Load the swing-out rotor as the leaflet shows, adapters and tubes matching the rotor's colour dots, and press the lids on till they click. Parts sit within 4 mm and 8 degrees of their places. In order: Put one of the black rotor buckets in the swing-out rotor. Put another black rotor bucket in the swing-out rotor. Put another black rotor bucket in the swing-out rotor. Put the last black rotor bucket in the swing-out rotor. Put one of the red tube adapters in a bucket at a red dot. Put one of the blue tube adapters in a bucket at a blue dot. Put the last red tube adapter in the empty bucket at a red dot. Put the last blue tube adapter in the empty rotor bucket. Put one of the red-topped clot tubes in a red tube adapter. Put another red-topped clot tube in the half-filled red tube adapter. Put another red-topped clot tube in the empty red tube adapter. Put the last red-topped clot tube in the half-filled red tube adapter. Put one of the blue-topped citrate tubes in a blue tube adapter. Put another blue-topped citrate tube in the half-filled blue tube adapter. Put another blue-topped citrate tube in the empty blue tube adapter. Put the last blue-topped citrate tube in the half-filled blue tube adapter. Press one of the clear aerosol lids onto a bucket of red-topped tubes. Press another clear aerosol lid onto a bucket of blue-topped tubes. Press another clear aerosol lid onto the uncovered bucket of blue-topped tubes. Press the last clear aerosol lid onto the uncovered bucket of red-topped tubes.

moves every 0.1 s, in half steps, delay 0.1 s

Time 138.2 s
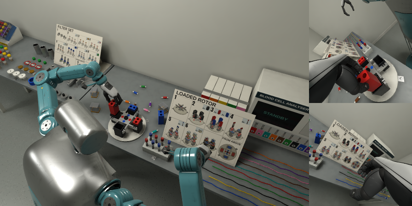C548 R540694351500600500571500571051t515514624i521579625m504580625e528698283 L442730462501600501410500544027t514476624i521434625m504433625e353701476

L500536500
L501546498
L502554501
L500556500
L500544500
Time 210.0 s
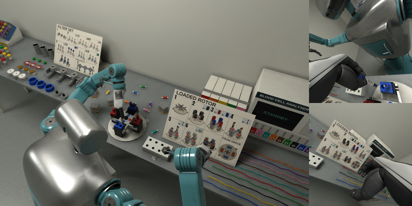C548 R539694351500600500571500571051t515514624i521579625m504580625e528698283 L454718434502600499491501600007t515464624i521443625m504441625e403714479

L493514505
hold
hold
hold
L503508500497500500500
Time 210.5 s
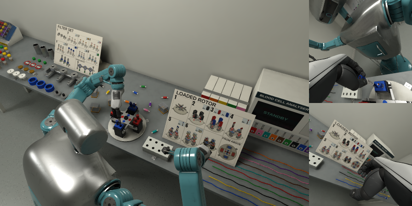C548 R540694351500600500571500571051t515514624i521579625m504580625e528698283 L452721435501600500495500600007t515464624i521443625m504441625e402715479

L502514501496500499500
L502520501496498499500
L500526500
L500538500500500500500
L500550500
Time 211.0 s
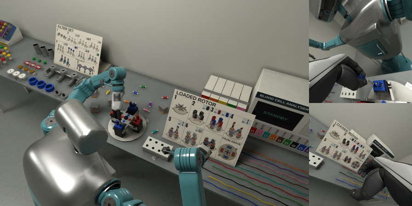C548 R540694351500600500571500571051t515514624i521579625m504580625e528698283 L452726435501600497494503600007t515464624i521443625m504441625e400719480

L500558500
L500558500
L500546500
L500532500t501489496i500507497m500504498
L499518502t500496499i500502499m500501499
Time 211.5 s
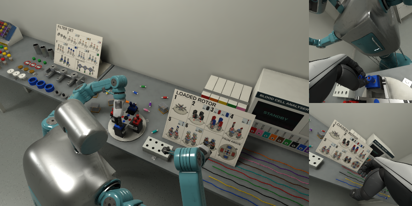C548 R540694351500600500571500571051t515514624i521579625m504580625e528698283 L452740435501600497494503600007t515464624i521443625m504441625e396728479

Lt500501500i500499500m500499500
L500502500t500501500i499499500m500499500
Lt500502500i500498500m500498500
Lt500502500i500498500m500498500
Lt500505500i500494500m500495500
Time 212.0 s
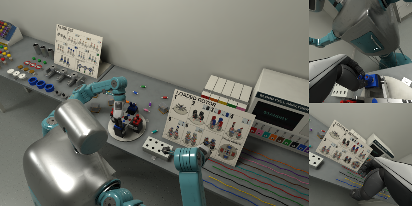C548 R540694351500600500571500571051t515514624i521579625m504580625e528698283 L452741435501600497494503600012t514467624i521441625m504439625e396729479

hold
Lt501503500m500498500
hold
L500482500
L500454500t500501500i500499500
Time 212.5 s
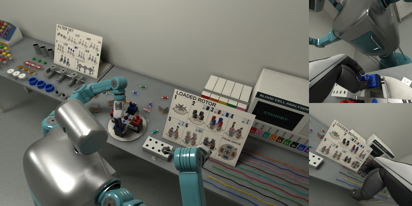C548 R540694351500600500571500571051t515514624i521579625m504580625e528698283 L452740435501600497494503600020t515471624i521436625m504435625e396728479

L494434510500496500500t500506500i500494500m500494500
L483426525500488500500t500512500i500488500m500488500e486454509
L465446552500474500500t500514500i500486500m500486500e447466515
L447484579500460500500e406490513
L436514598499452502500e377506507
